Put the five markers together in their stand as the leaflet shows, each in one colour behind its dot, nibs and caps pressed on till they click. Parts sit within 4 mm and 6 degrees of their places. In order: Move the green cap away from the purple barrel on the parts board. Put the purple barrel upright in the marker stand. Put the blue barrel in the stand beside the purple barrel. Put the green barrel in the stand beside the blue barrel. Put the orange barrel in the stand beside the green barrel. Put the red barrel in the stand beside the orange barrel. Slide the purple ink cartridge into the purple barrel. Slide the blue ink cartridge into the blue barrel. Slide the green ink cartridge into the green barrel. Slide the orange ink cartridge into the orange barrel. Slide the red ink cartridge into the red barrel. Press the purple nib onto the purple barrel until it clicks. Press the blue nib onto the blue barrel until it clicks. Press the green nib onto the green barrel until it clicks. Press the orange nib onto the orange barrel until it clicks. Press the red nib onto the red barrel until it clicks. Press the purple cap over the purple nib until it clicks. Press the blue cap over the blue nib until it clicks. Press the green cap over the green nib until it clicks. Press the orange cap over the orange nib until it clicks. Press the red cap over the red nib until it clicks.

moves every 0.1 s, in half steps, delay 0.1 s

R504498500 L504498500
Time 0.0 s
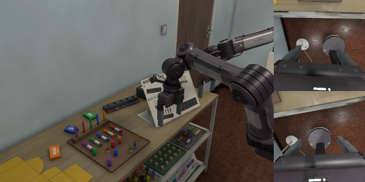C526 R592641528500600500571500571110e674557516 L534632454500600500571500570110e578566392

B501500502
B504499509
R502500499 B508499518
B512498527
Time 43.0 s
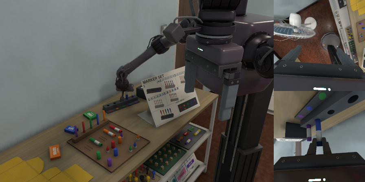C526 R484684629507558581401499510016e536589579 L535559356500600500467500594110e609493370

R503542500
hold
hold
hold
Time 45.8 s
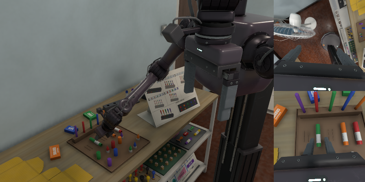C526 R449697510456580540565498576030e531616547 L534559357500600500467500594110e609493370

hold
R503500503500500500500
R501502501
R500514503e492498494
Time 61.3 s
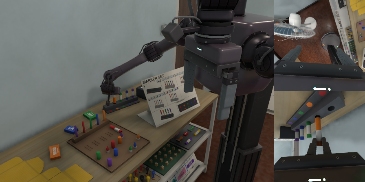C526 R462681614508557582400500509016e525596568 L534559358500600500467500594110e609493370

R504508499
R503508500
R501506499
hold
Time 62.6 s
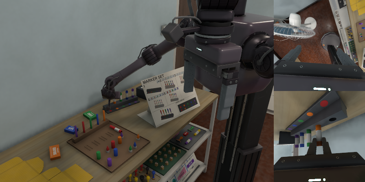C526 R462689614507557582400500509018e523599563 L534559357500600500467500594110e609493370

hold
hold
R503494495
R501476480
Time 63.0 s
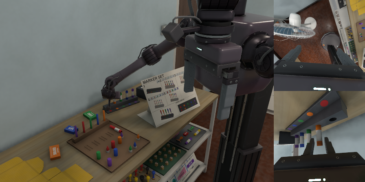C526 R463689614507556582400500509030e523599563 L534559358500600500467500594110e609493370

R501458465498504504500
R495460440490524522500
R490476417484544542500
R490494402479556554500
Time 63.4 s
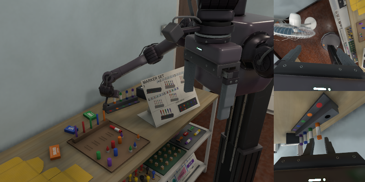C526 R461682602510564576405485526030e526600564 L534559358500600500467500594110e609493370

R493506399477562561500
R498512402475562562500
R504514405474562561500
R511516407474564561500
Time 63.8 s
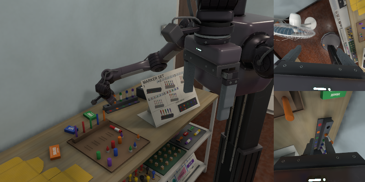C526 R459684582509579560436458564030e531607560 L534559357500600500467500594110e609493370

R516516407475562562500
R521516409475562562500
R523516412475562562500
R532516415475562562500
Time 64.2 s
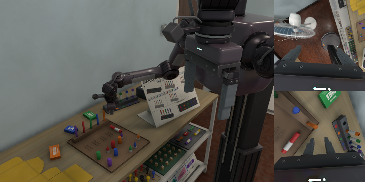C526 R463689560490591541504459591030e552619556 L534559357500600500467500594110e609493370

R539518417475560562500
R541520423475558560500
R542522430477554555500
R534528451484540539500
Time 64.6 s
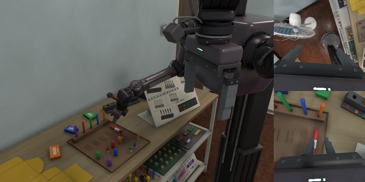C526 R472693543466587535557490582030e565614565 L535559357500600500467500594110e609493370

R523530474492522524500
R509518492497510511500
hold
R501498501499500501500
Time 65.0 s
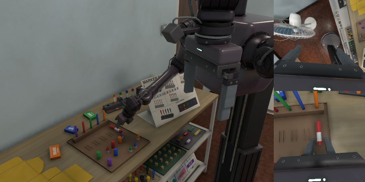C526 R475697539461585535566499575030e564613567 L534559357500600500467500594110e609493370

R503498500
hold
hold
hold
R500500500
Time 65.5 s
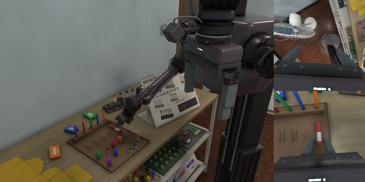C526 R475697539460585535566500575030e564612567 L534559357500600500467500594110e609493370

R499502501
hold
hold
hold
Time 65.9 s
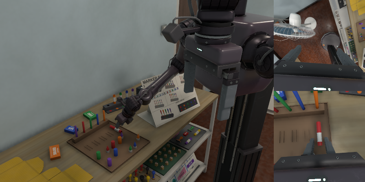C526 R474698539460585535566500575030e564613566 L534559357500600500467500594110e609493370

R501512501
R501528501
R500534500
R500532500
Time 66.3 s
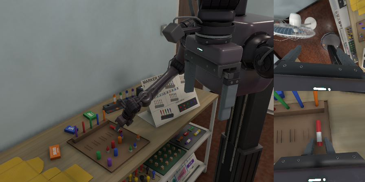C526 R474702540460585535566500575030e563614565 L534559357500600500467500594110e609493370

R503524500
R503514500500500500469
R503506500
hold
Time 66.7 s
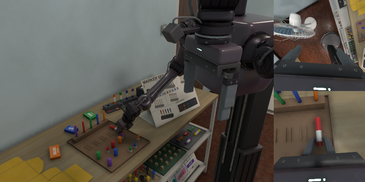C526 R474707539461585535566500575030e562615563 L534559357500600500467500594110e609493370

hold
hold
hold
R501496501
R501476501
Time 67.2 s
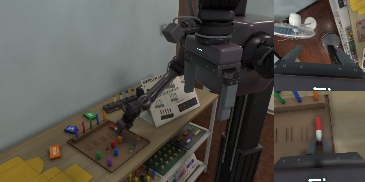C526 R474707539461585535566500575016e562615563 L534559357500600500467500594110e609493370

R500450503e506486519
R494422505503494495500
R482400510508486488500
R463394522518472476500
